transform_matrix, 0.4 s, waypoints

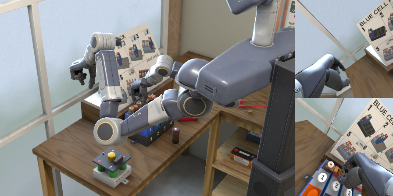R 553 84 146, 0 0 -100, 96 28 0, 12, tips 16 28 124, 16 65 126, 7 44 70, -10 42 62, -21 40 56. L 546 334 324, 0 0 -100, -97 -26 0, 14, tips 15 -26 125, 15 -67 125, 6 -44 74, -10 -40 66, -22 -39 59. Base. Camera -666 954 1085, 68 -51 -52, -60 -80 1
right matrix: -0.283 0.959 0.000 0.553 0.959 0.283 0.002 0.084 0.002 0.001 -1.000 0.146; gripper: 0.012; thumb: 0.016 0.028 0.124; index: 0.016 0.065 0.126; middle: 0.007 0.044 0.070; ring: -0.010 0.042 0.062; little: -0.021 0.040 0.056
left matrix: 0.260 -0.966 0.004 0.546 -0.966 -0.260 0.001 0.334 0.000 -0.005 -1.000 0.324; gripper: 0.014; thumb: 0.015 -0.026 0.125; index: 0.015 -0.067 0.125; middle: 0.006 -0.044 0.074; ring: -0.010 -0.040 0.066; little: -0.022 -0.039 0.059
base: 0.000 0.000 0.000

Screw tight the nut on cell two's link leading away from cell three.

right matrix: -0.281 0.960 0.000 0.553 0.960 0.281 0.003 0.084 0.002 0.001 -1.000 0.146; gripper: 0.001; thumb: 0.002 0.037 0.124; index: 0.029 0.057 0.125; middle: 0.007 0.044 0.069; little: -0.021 0.041 0.055
left matrix: 0.260 -0.966 0.004 0.547 -0.966 -0.260 0.001 0.334 0.000 -0.005 -1.000 0.324; thumb: 0.016 -0.026 0.125; little: -0.021 -0.039 0.059
